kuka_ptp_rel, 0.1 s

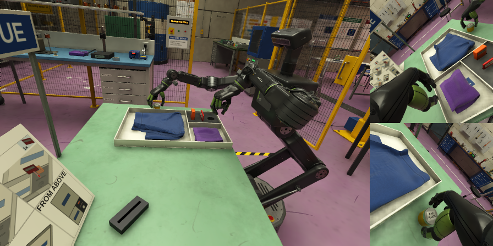R joints 69 25 -45 52 57 -67 -7, 695 -233 40, 0 1 -100, 93 36 1, 60, tips 15 10 124, 24 84 125, 6 84 125, -10 40 66, -21 39 60. L joints 105 50 -80 135 76 -94 82, 386 145 178, 0 0 -100, -100 2 0, 17, tips 15 -31 124, 24 -63 126, 6 -62 125, -10 -40 66, -21 -39 59. Torso joints 308. Base. Camera 648 943 524, -11 -88 -46, -99 8 9

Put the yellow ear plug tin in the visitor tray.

R: GRIP(59.5)
L: PTP_REL {A1 -0.35, A2 3.94, A3 0.77, A4 0.53, A5 0.61, A6 0.88, A7 -3.25}
L: GRIP(16.5)
